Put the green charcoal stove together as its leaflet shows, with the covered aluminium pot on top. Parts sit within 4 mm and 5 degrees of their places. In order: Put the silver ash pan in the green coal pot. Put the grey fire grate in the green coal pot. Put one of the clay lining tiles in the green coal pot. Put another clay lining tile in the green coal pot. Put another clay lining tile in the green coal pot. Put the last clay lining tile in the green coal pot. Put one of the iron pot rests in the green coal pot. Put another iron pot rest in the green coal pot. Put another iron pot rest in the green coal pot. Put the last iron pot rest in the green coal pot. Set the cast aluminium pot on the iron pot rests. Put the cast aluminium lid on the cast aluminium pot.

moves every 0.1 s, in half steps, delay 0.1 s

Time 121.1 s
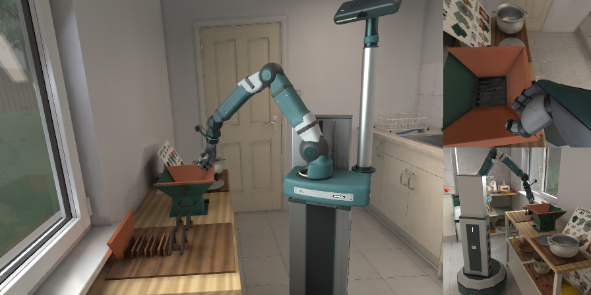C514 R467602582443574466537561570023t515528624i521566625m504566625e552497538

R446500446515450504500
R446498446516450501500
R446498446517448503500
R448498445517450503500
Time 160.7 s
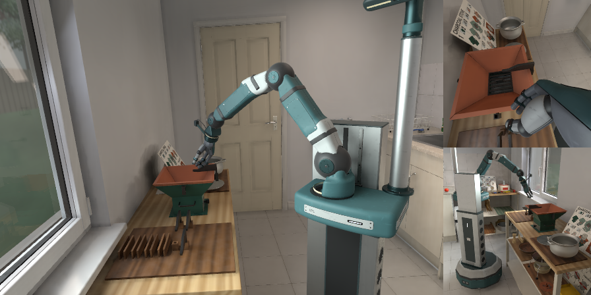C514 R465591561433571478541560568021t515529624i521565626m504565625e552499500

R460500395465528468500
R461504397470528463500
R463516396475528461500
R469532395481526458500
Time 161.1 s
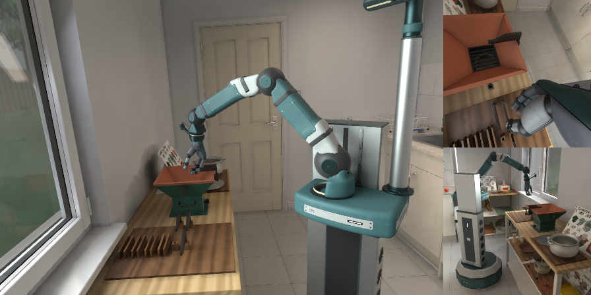C514 R458592540444578472566562542021t515529624i521565626m504565625e542504497

R475546397486526456500
R483564402492526453500
R489580406498526453500
R494594410502522453500
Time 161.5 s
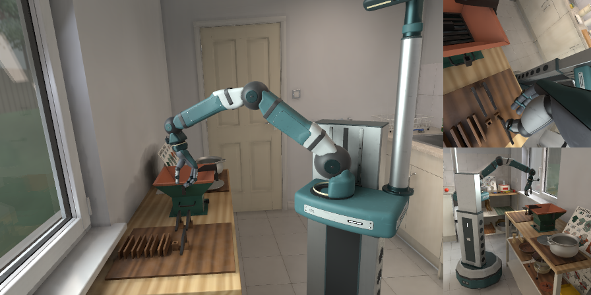C514 R454601518465590473589541521021t515529624i521565626m504565625e527515493

R498598415506520455500
R502594422510516460500
R502584433512514464500
R502564448510510473500
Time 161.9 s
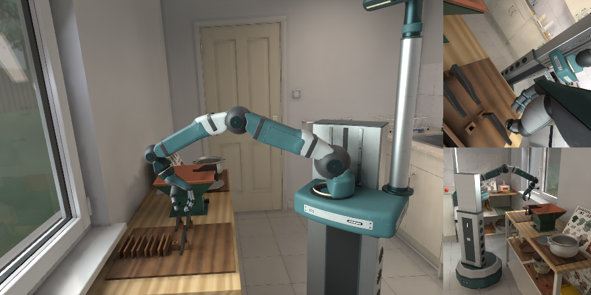C514 R454620500492598480599510507021t515529624i521565626m504565625e512535487

R500544467508506483500
R500520487503502492500
hold
R501500502500500500500
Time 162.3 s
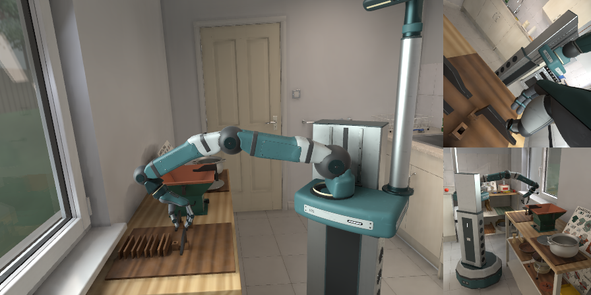C514 R455630492505599487600495502021t515529624i521565626m504565625e507550482

hold
hold
hold
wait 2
R498500501
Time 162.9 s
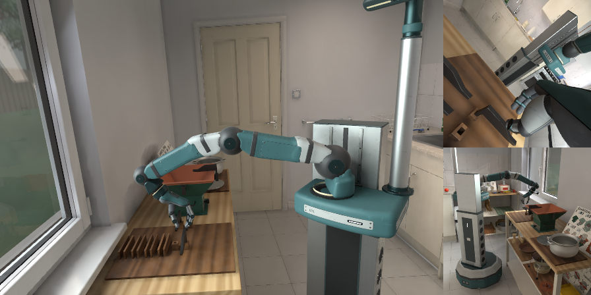C514 R455630492505599486600495502021t515529624i521565626m504565625e507550482

hold
hold
hold
R500520500
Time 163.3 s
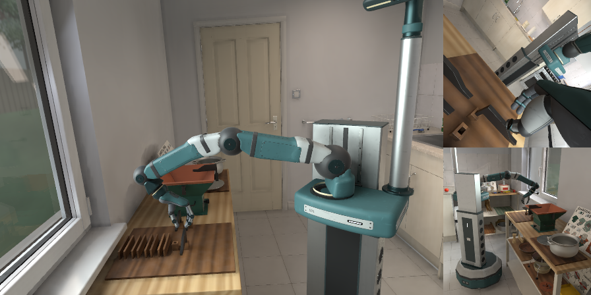C514 R454630492505599486600495502021t515529624i521565626m504565625e507550482

R501540502
R501550502
R501546502
R501542502
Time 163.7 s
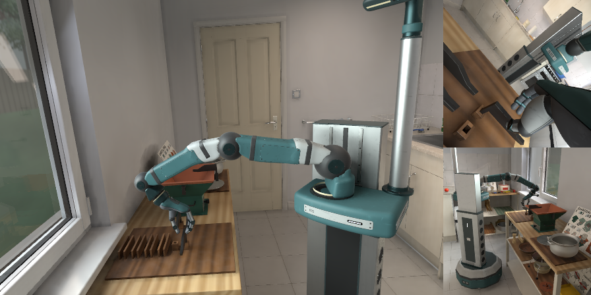C514 R455638492506599486600495502021t515529624i521565626m504565625e506554483

R498536501
R500522500
hold
hold
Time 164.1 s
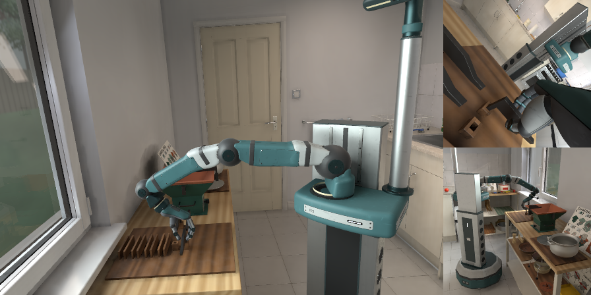C514 R455644492505599486600495502021t515529624i521565626m504565625e505560483

Rt500505500i500494500m500496500
R498500501500500500500
Ri500494500m500495500
Rt500504500i500494499m500495500
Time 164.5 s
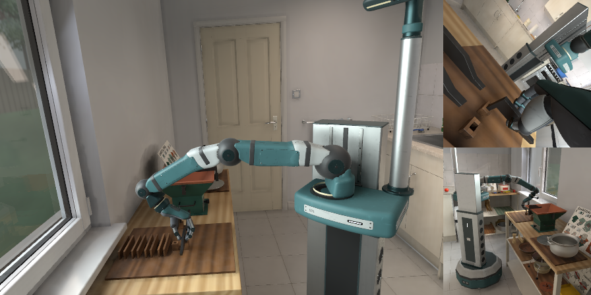C514 R454644493505599486600495502013t515533624i521560626m504562625e505560483

Rt500504500i500494499m500495500
Rt500504500i500499499m500495500
Rt500499500m500495500
Rt501506498i499495498m500499499
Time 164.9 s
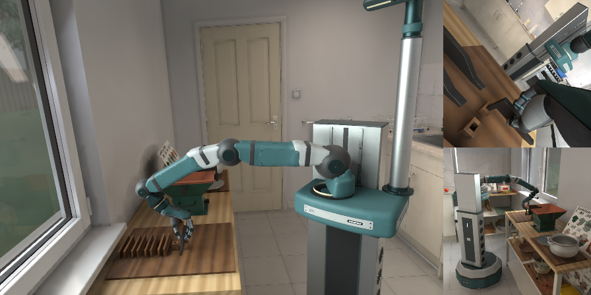C514 R454644493505599486600495502007t515535625i521558625m504557626e505560483

Rt502518493i499487496m500495497
Rt504530487i499481493m500492495
Rt504531485i499480491m501490495
Rm501490495
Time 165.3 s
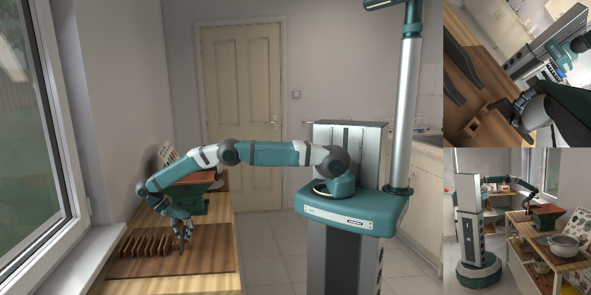C514 R454644493505599486600495502004t515537624i523556625m504557625e505560483

Ri497480490
Rt504529486i502479490
hold
R501496502
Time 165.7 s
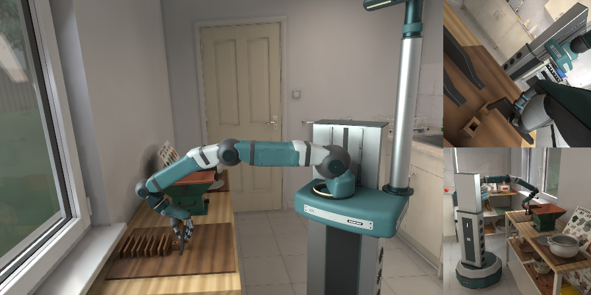C514 R454644492505599486600495502004t516537624i521556625m505557625e505560483

R500478500
R501456497
R501436497
R501428497
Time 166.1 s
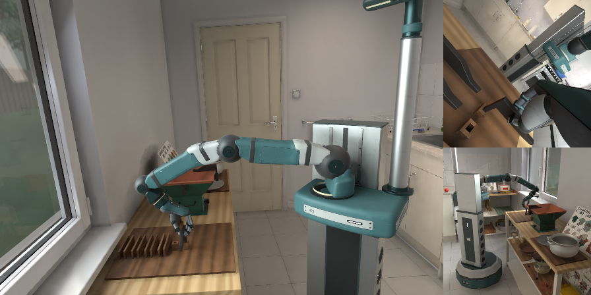C514 R455639492505599486600495502004t516537624i520556625m505557625e505556483

R499430498
R501442497
R502466499t502529486
R502486499
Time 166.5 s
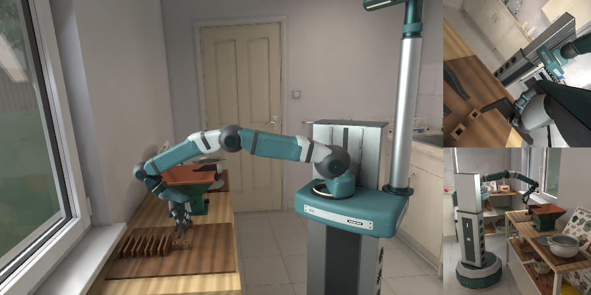C514 R455625492505599487600495502004t516537624i520556625m505557625e507547482

hold
hold
B500500501
B496500507
B490500518
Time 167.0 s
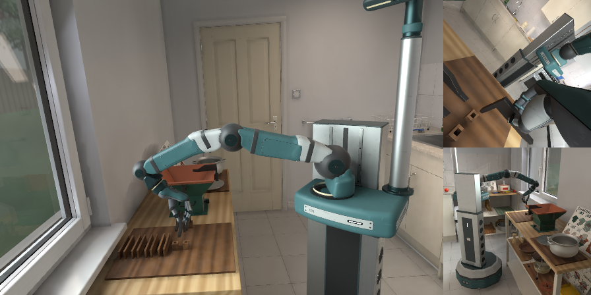C514 R455625492505599487600495502004t516537624i520556625m505557625e507547482

B482499533
R502496499 B475499546
B468498557
B463498565
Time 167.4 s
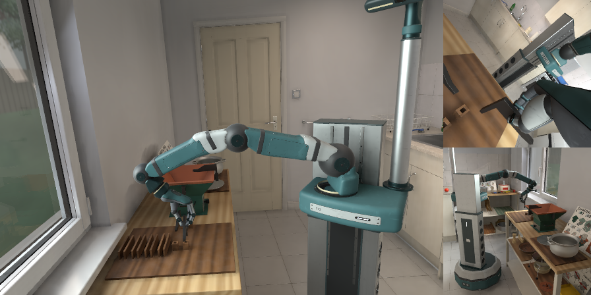C514 R459625483507599487599495513004t516537624i520556625m505557625e512547480

R502498499t501529487 B459497573
B456497577
R501498497500498500500 B456497579
R500498500 B456497578
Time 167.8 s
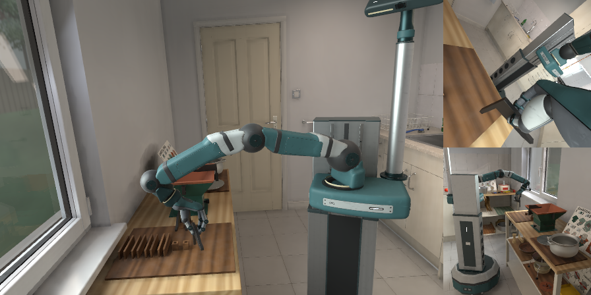C514 R472625467509599489594495533004t515537624i520556625m505557625e524547475

R498498501500500500500 B458497575
B460497570
B465498561
B472498550
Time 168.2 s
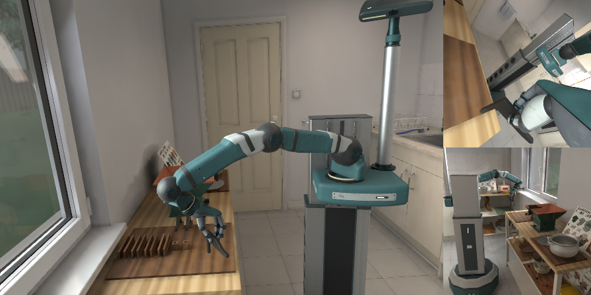C514 R488625455512599491585495553004t515537624i520556625m505557625e537547473

R498500501 B479499538
B485499526
R499498503 B493499512
R497498503
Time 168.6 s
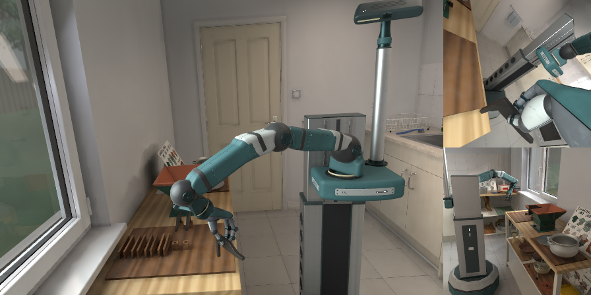C514 R496625450512599492579495561004t515537624i520556625m505557625e544547474

hold
R500498500500500500500
hold
hold
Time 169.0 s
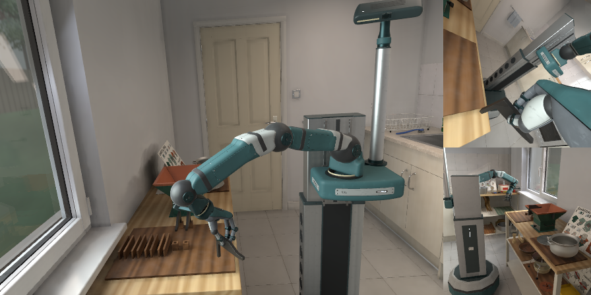C514 R496625451512599492579495561004t515537624i520556625m505557625e544547474

hold
hold
hold
R493492514490494502500 B500500500
R485488529478488506500
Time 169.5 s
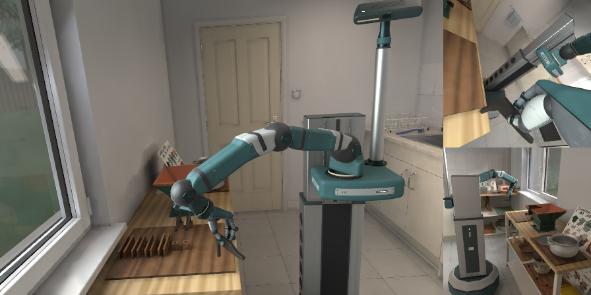C514 R496625450512599492579495561004t515537624i520556625m505557625e544547474

R475482547469482510500
R470478558463476515500
R467476562460470518500
R468476563463466519500
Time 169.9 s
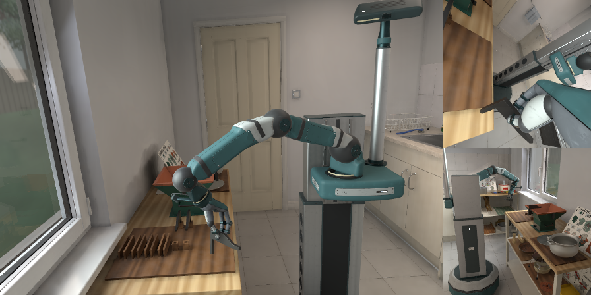C514 R491623458508596474570513570004t515537624i520556625m505557625e546534482

R465476562466464522500
R465476562470462525500
R464476561473460528500
R464476561478460528500
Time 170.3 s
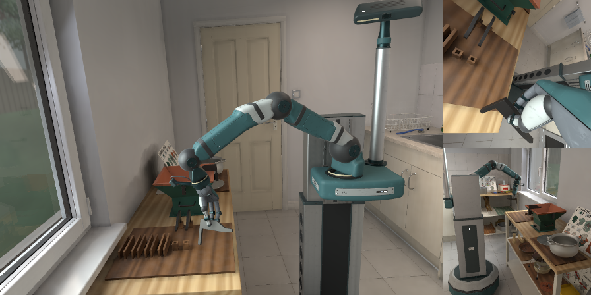C514 R482617473504586450543544579004t515537624i520556625m505557625e550519496

R463478559483458530500
R463478559486458531500t501528487i499479490
R463476559490456531500
R465476558495456531500
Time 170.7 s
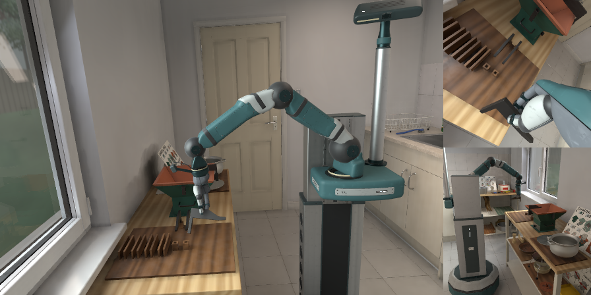C514 R475613483503581441511558580004t515537624i521556625m505557625e553514503

R466476560499456531500
R468476559502456532500
R471476562506458532500
R475476565511458533500
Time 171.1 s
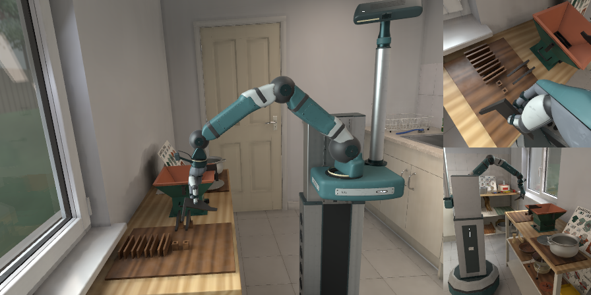C514 R467608497504581442468556576004t514537624i522555625m505557625e557509511

R480476566514458531500
R484476565519458531500
R487476568521460530500
R490476569525462530500
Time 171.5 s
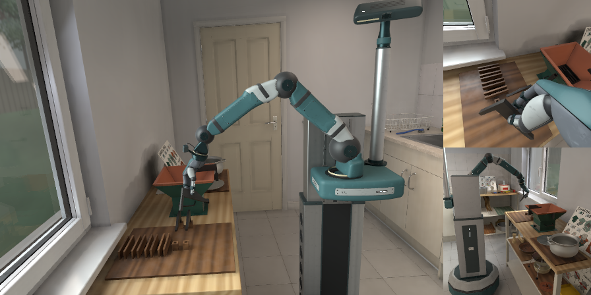C514 R463604509502587450439540568004t514537624i522555625m505558625e561506515

R492476570529464529500
R492476570531464525500
R493476567533466524500
R493478565536468525500
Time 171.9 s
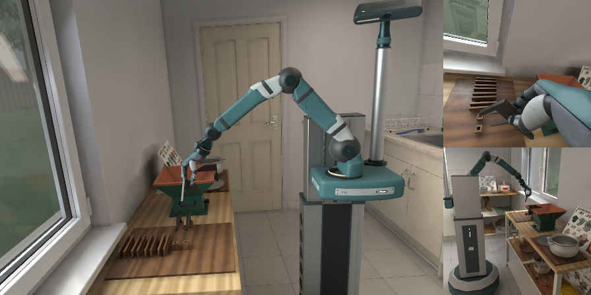C514 R460599526494595471415510551004t514537624i522555625m505558625e566502520

R494478564540470524500
R494478564541470521500t504528487m500488494
R494480564542472520500
R494480562544474519500
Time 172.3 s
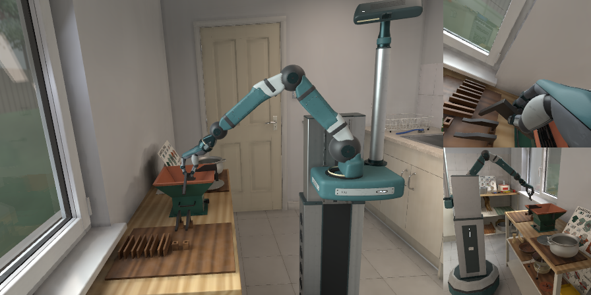C514 R459596538483598492407486533004t514537624i522555625m505558625e569500522

R495480562546476518500
R495480562548480518500
R495482562549482515500
R495486560548484513500
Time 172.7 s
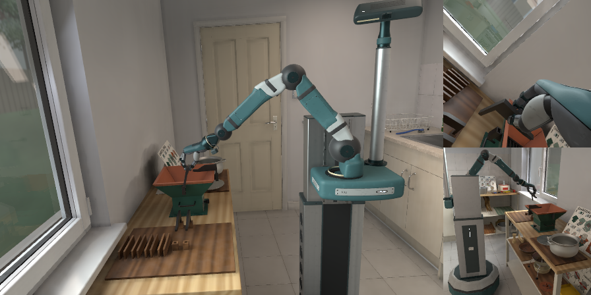C514 R456591554467591524407465505004t514537624i522555625m505557625e570500526

R497490554545486512500
R497500546538490511500
R499520527525494506500
R499534512
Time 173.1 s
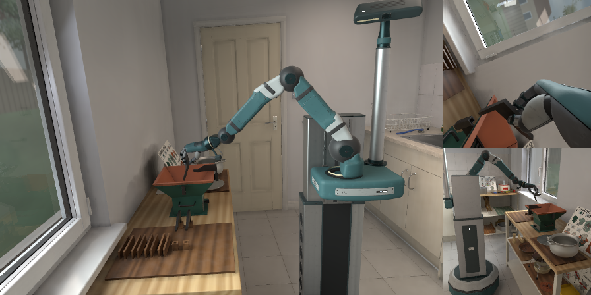C514 R455589564458579544410459487004t514537624i522555625m505557625e568502528

R501526502
hold
hold
hold
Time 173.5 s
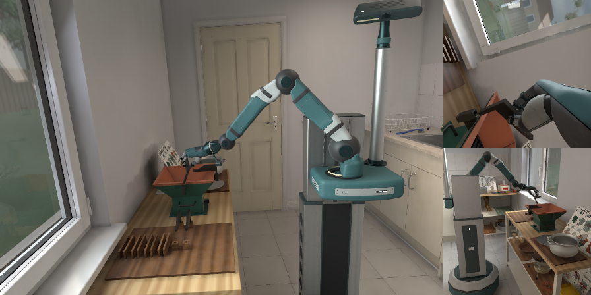C514 R455594566457577547410459485004t514537624i522555625m505557625e566504529

hold
R497504503495504503500
R497508508490506507500t505529487
R496512511488508508500
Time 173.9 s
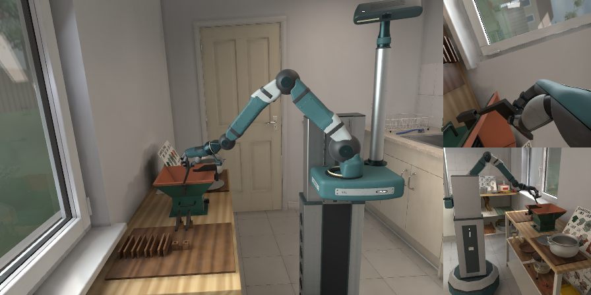C514 R455595566457577546410458486004t514537624i522555625m505557625e565504529

R495510509490506507500
R498508505
R501508502498502501500
R504506500
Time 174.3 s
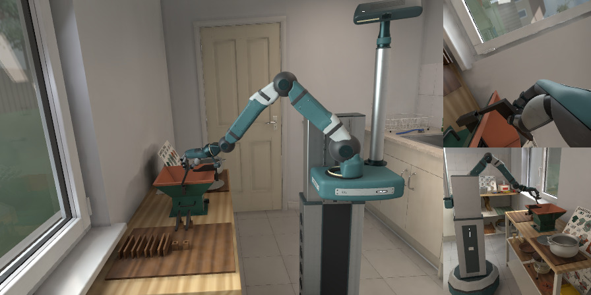C514 R454597568455578543412454493004t515537624i522555625m505557625e563506531

R505502497
R508498494
R509498491500500500500
R503498497497500495500
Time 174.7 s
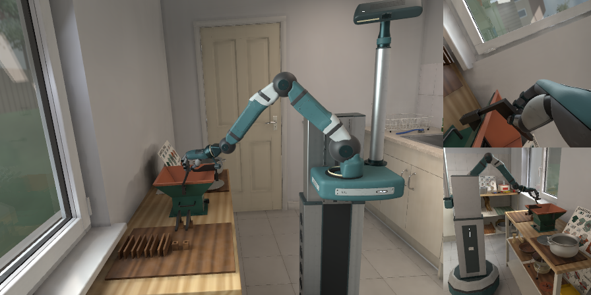C514 R455598567455579543412454493004t515537624i522555625m505557625e563506531

R495498503494502487500
R490496507491502484500
R487498506490502483500
R487498506489502481500
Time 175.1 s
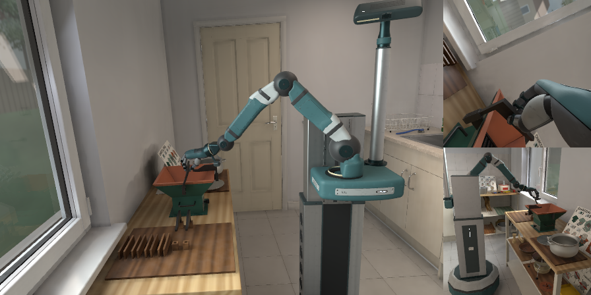C514 R454598567462584539408461496004t515537624i522555625m505557625e563506531

R485500507489504481500
R485500507490504483500
R485502507491502484500
R487504506491502486500
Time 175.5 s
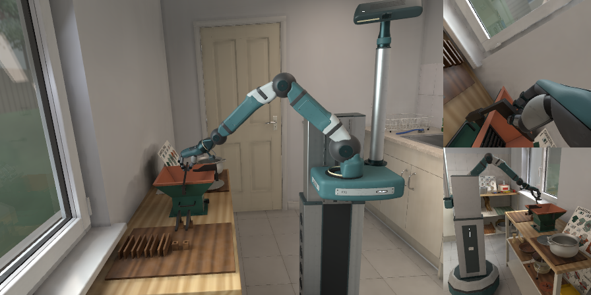C514 R452598569473590534404472500004t515537624i522555625m505557625e562507531

R489504505492502488500
hold
R497502499499500498500
R499500498
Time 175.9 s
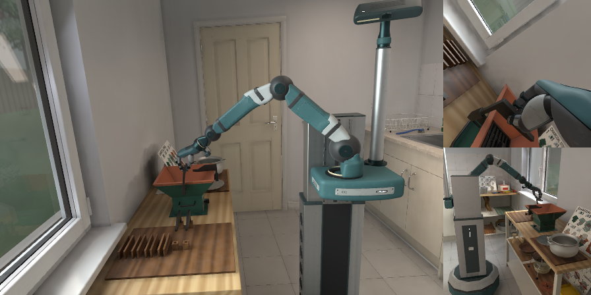C514 R450599570482594530402480503004t515537624i522555625m505557625e560510532

hold
hold
R495506503497502493500
R488510508493502485500
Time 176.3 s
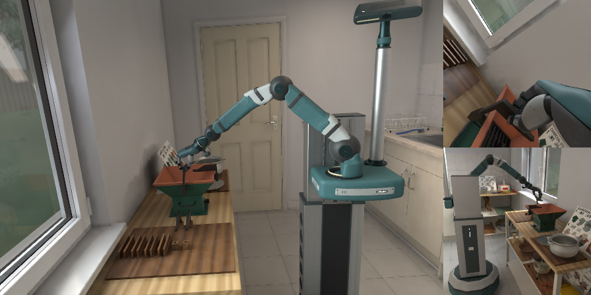C514 R450599570483594529402482503004t515537624i522555625m505557625e559510533

R484516512490504483500
R484520512491504484500
R490520507
R496522502499500498500
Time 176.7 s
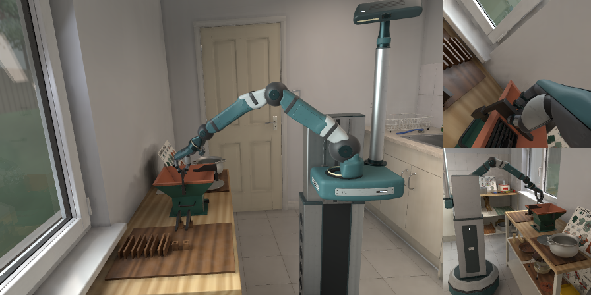C514 R447603572494597524400492506004t515537624i522555625m505557625e555515534

R500524500
R500524500
R502516499
hold
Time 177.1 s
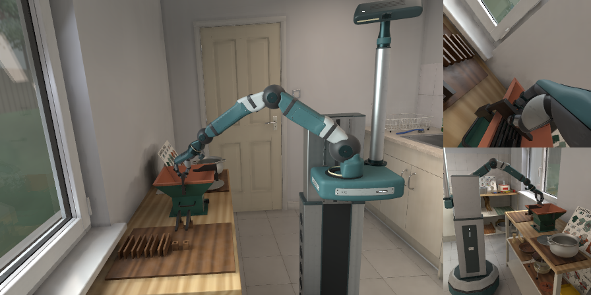C514 R447608572494597524400492506004t514537624i522555625m505557625e553518535

hold
Rt506529487
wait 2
R500498500
hold
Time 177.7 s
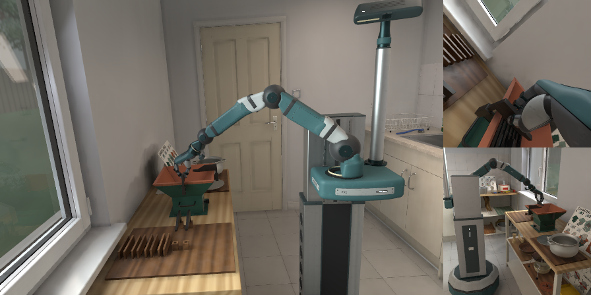C514 R447608572494597524400492506004t514537624i522555625m505557625e553518535

hold
hold
R500498500
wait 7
R500500500t505524490i498483492m500491495
Rt502509497i499493497m500497498
Rt500499500i500501500m500501500
Rt500497500i500503500m500503500
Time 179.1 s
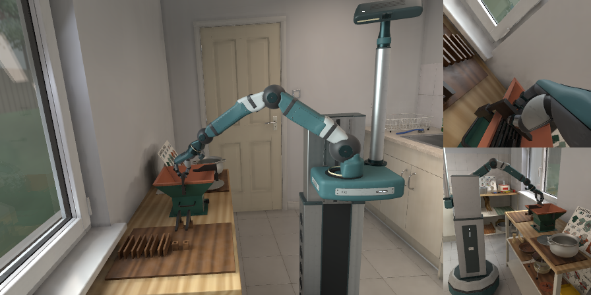C514 R447608572494597524400492506005t515536624i522555625m504558625e553518535

Rt500496500i500505500m500505500
Rt501493500i500509500m500508500
Ri500507500m500505500
Rt500497500
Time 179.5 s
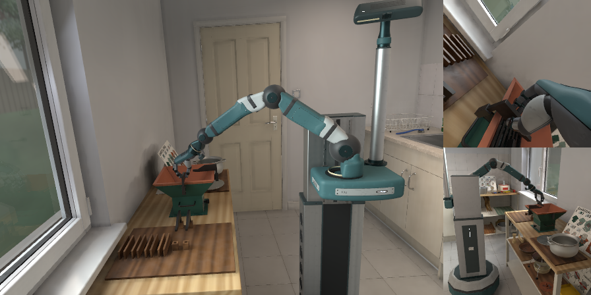C514 R447608572494597524400492506020t515529624i522564625m504565625e553518535

R500496500
R500476500
R500454496i499500500
R498450463498498501500
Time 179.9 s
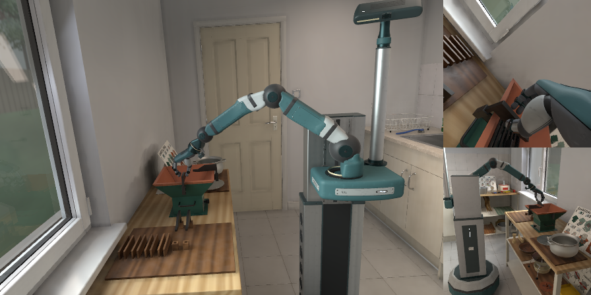C514 R447603572494597524400492506021t515528624i522565625m504565625e554516535

R493462424494494501500
R489492395491492500500
R488518382489492501500
R488554393492492502500
